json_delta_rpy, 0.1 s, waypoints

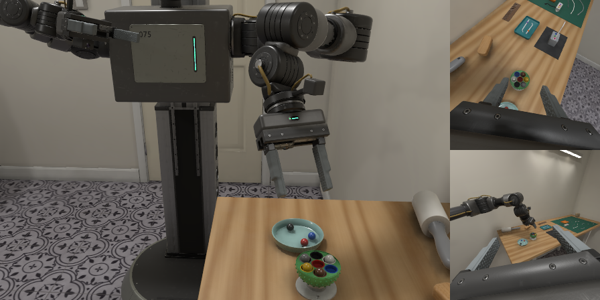R 441 -46 361, 50 86 -7, 85 -47 25, 110. L 735 335 162, 62 21 -75, 32 -95 0, 66. Camera 1322 260 474, -92 -8 -39, -8 100 -2

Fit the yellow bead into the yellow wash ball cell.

{"right": {"position": {"x": 0.3, "y": 0.1, "z": -0.1}}, "left": {"position": {"x": -5.3, "y": -0.8, "z": 1.6}, "rotation": {"roll": -0.1, "pitch": 0.3, "yaw": -0.4}}}
